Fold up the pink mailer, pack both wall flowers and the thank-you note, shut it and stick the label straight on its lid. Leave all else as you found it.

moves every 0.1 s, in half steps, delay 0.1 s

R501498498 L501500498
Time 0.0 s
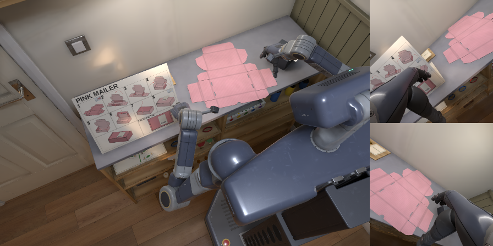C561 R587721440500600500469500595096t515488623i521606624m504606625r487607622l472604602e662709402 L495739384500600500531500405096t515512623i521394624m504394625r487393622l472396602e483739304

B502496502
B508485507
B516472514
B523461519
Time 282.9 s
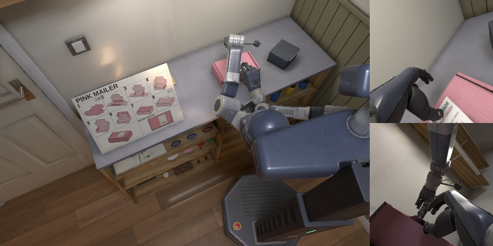C561 R566757465471531591490405529024t514526624i524565625m506565625r490540566l479539559e654745386 L559759497501600509492509401073t515498624i523410626m506409625r490460566l478461560e538732393

R503500494
Rt500501500
R501500494
R501498494t500501499
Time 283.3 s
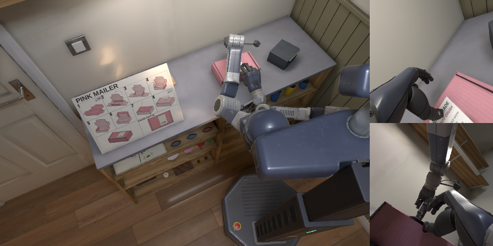C561 R566757464471531591490405529023t515526625i524565625m506565625r490540566l479539559e655746386 L559759497501600509492509401073t515497625i523410626m506409625r490460566l478461560e538732393

R503498494t500502499
R504500496 Lt501494500
R504500496
R504500496
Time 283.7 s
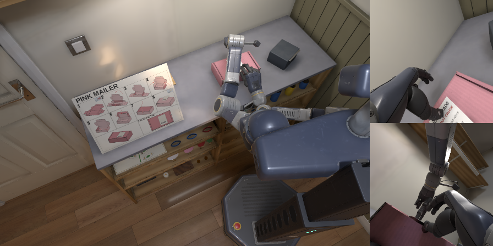C561 R566757462471531590490405529022t515528624i524565625m506565625r490540566l479539559e656746385 L559759497501600509492509401073t515497625i523410626m506409625r490460566l478461560e538732393

R503500494
hold
R502498496
R502500496
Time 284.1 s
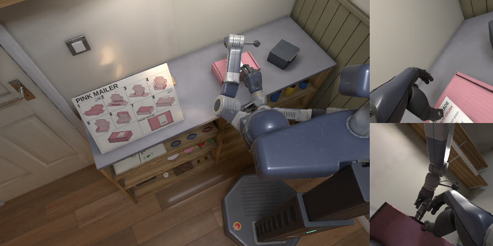C561 R567757461471531591490405529021t515528624i524565625m506565625r490540566l479539559e657747385 L559759497501600509492509401073t515497624i523410626m506409625r490460566l478461560e538732393

hold
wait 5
R500500500
hold
hold
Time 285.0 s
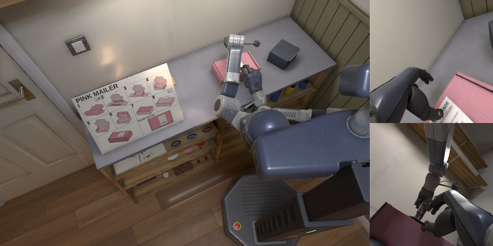C561 R567757461471531591490405529021t515528624i524565625m506565625r490540566l479539559e657747384 L559759497501600509492509401072t515497624i523410626m506409625r490460566l478461560e538732393

R506502485490498497500
R513506472477496492500
R515512472473496491500e537518472 Lt501493501
R510520479473496491500e524512479
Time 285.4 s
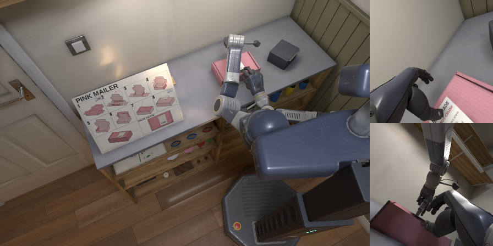C561 R568759457471542586486409540021t515528624i524565625m506565625r490540566l479539559e660749381 L559759497501600509492509401072t515497624i523410626m506409625r490460566l478461560e538732393

R503532488473496491500e510510485
R500538500473498491500e501504494 L500512498
R499536508479500492500 L503510492
R497524510485500494500 L506506483
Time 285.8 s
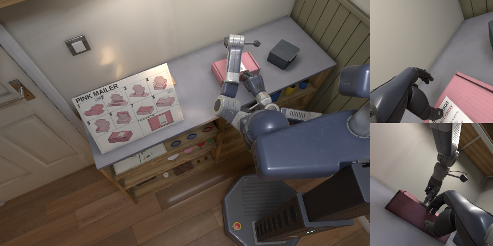C561 R569766455473560575479420556021t515528624i524565625m506565625r490540566l479539559e664751378 L559759497501600509492509401072t514496625i523410626m506409625r490460566l478461560e538732393

R499512506 L509506475t503496500
R500502500 L513506468t504499500e492522477
L514506462t504503500
L514506460t503505500
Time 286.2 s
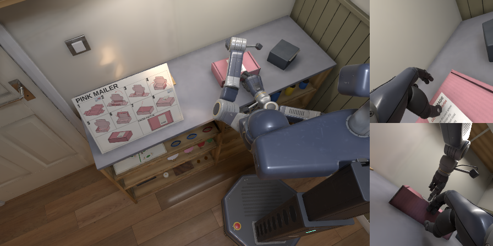C561 R568769457474564572478423560021t515528624i524565625m506564625r490540566l479539559e663751378 L560759493501599510492510401064t515489625i523410626m506409625r490460566l478461560e537735390

L514506458t502507500
L516508458t501509500
L514506460t500509499
L514504462t500508499
